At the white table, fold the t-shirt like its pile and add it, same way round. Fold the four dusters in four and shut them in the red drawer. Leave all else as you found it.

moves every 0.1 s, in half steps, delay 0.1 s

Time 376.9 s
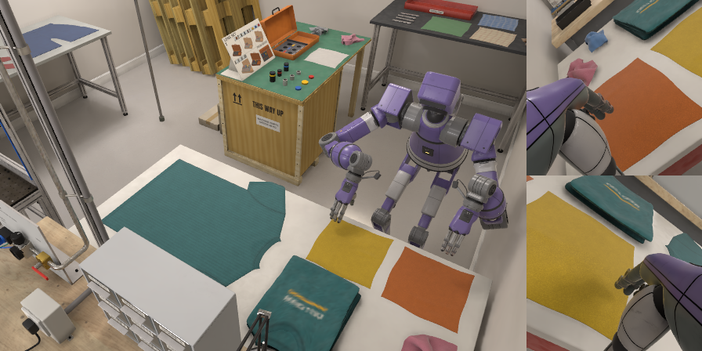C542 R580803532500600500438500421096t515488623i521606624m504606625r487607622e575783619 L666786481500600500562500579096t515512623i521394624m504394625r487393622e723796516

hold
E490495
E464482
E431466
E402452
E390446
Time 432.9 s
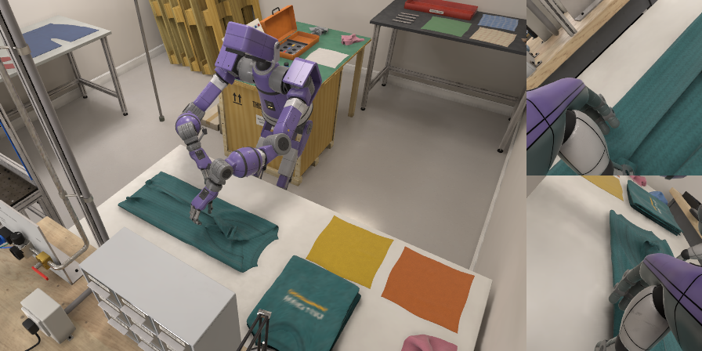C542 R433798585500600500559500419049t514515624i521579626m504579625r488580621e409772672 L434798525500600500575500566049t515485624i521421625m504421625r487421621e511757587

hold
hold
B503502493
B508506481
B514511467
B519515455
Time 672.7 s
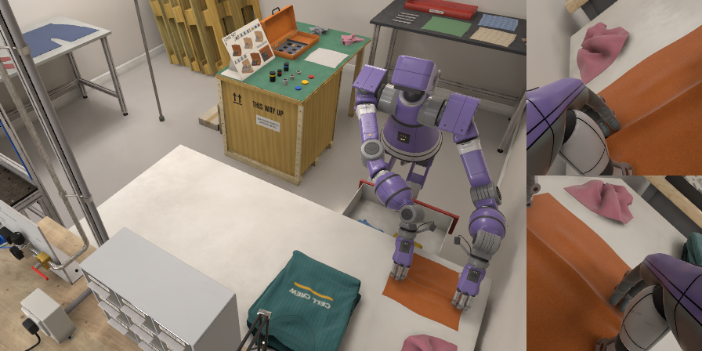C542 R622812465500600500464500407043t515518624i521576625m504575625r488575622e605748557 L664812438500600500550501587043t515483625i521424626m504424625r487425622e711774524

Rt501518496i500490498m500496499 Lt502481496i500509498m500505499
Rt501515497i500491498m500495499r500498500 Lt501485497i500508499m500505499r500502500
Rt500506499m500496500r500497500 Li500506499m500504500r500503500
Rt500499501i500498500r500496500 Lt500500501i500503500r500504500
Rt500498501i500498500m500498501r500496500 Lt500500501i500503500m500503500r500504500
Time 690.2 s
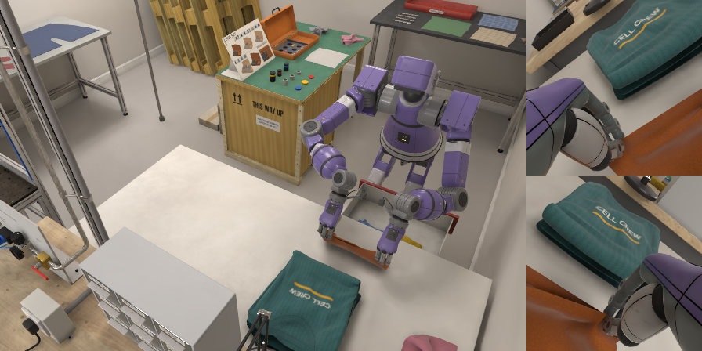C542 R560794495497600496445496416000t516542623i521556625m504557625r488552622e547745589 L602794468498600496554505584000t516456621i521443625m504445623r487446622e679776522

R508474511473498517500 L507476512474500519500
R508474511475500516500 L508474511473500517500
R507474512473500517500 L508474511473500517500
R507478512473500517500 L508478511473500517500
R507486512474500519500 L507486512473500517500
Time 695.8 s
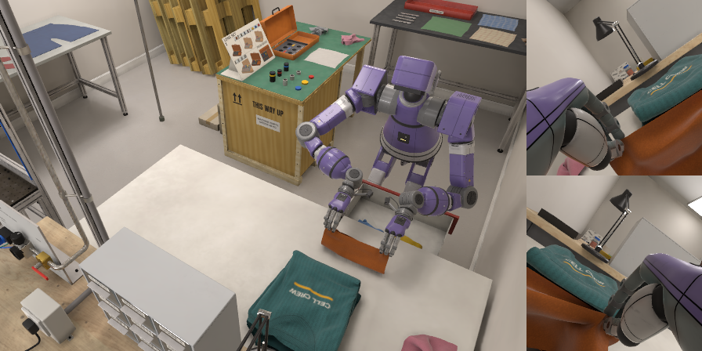C542 R563792500468581451456441432000t516542623i521557625m504557625r488552622e545756602 L605792473468581451544559568000t516455621i521443625m504445623r487446622e699790540

R500526500515500490500e500492491 L500528500515500490500
R500526500517500489500 L499526498517500489500
R498522496517500489500 L498522496518500488500
R498522496518500488500 L498520496518500488500t501492497
R497518499518500488500 L499518498517500489500
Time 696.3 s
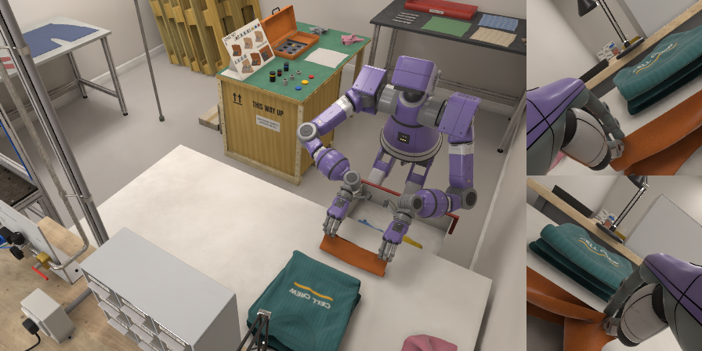C542 R563800501476590463451456425000t516542623i521556625m504557625r488552622e546755600 L605800473476590463549544576000t516455621i521443625m504445623r487446622e696788537

R499518498517500489500 L499520498518500491500
R498518496517500489500 L498520496519500490500
R498518496519500490500 L498518496518500488500
R497518499518500491500 L498518496517500489500t501492497
R499516498515500490500e501488486 L499516498515500490500e488486482
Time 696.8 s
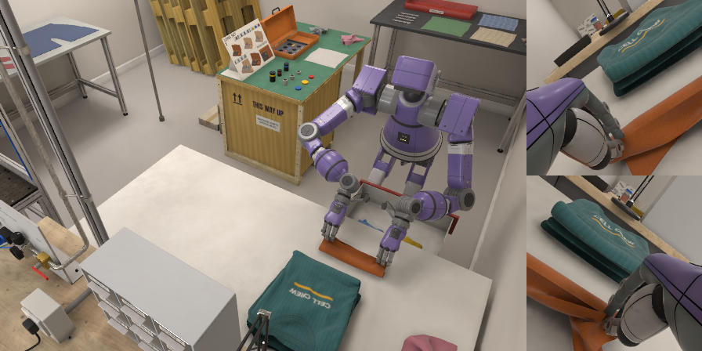C542 R563806501486597479447475419000t516542623i521556625m504557625r488552622e546754597 L605806473486597479552525581000t516455621i521443625m504445623r487446622e692786532

R499512498511500492500 L499512498511500492500r500501500
R499508498509500495500 L501508497509500495500i499508497
Lt501492497
Lm500502500
hold
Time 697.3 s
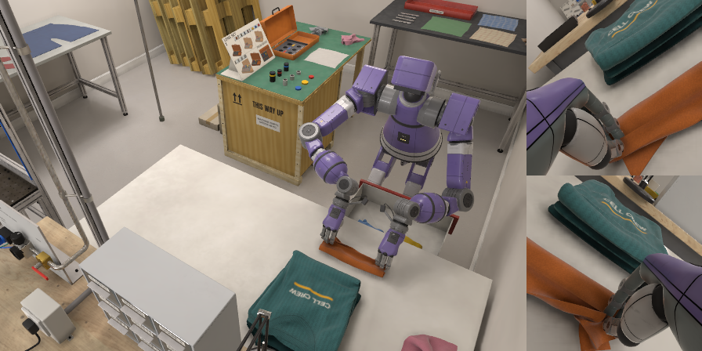C542 R563809501492599488446486417000t516542623i521556625m504557625r488552622e547752594 L605809473492599488554514583000t515455622i521443625m504445624r487447622e689784529

hold
Lt501491497i500509497
R496498497502500499500 L497498495502500499500
R494494492 L494494489
R491490487504500498500 L489490483503500496500t501491496i499510497m500503499r500501500
R491490482505500497500 L485490476504500495500
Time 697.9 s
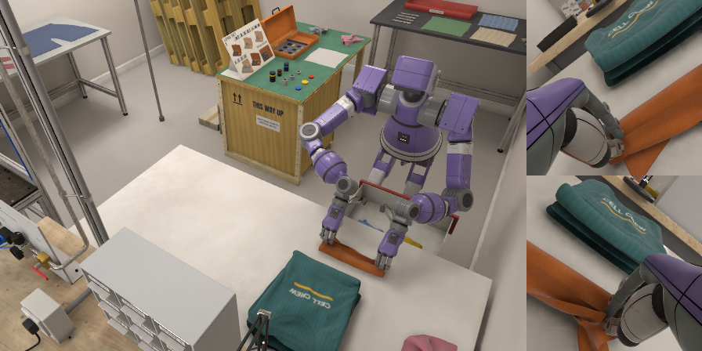C542 R562808499493599489446487417000t516542623i521556625m504557625r488552622e547751594 L604808472493599489554513583000t516454622i522442625m504445624r487447622e688783528

R487492480505500497500 L481492474505500497500
R487494480504500495500 L482494471505500497500t501490496
R487496480504500495500 L479496470505500497500
R488498482505500497500 L479498470505500497500
R486500483505500497500 L479500470505500497500
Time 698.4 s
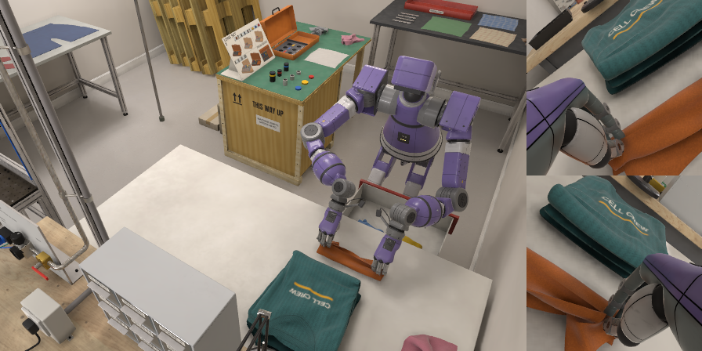C542 R559806494497600495446494416000t516542623i521556625m504557625r488552622e549749589 L599806464497600495554506584000t516455622i521443625m504446624r487448622e678777523

R485502481505500497500 L479502473505500497500i499510496r500501500
R486504483505500497500 L479504473504500495500
R490506485505500497500 L481504476504500495500
R492504489503500496500 L485504481
R493504490502500499500 L491504487502500499500
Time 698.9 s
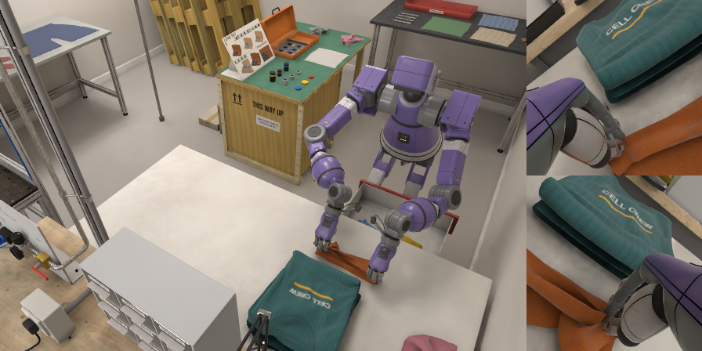C542 R555807490500600499446499416000t516542623i521556625m504557625r488552622e552748584 L593807457500600500554500584000t516455622i521443625m504446624r487449622e668770520

R495502496502500499500 L496502493
hold
hold
L500500500
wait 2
Rt501510497i499492497m500497499r500501500 Lt501492497i499508497m501501499r500498500
Rt500501499i500498498m500501499r500506500 Lt500501500i499502499m500497500r500493500
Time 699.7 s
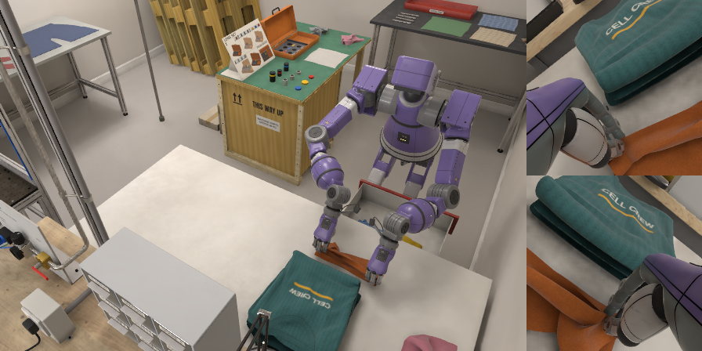C542 R555808489500600500446500416000t516542623i521556625m504557625r488552622e553748584 L593808457500600500554500584000t516455622i521443625m504446624r487449622e667770519

Rt499491501i500506500m500506500r500508499 Lt499512502i500495500m500492501r501492499
Rt499487501i500508500m500507500r500508499 Lt499516502i500493500m500491501r501492499
Rt499488502i500508501m500506501r500508500 Lt500515502i500492500m500493501r500491500
Rt500494501 Lt500507501i500496500
R502500499i500501500
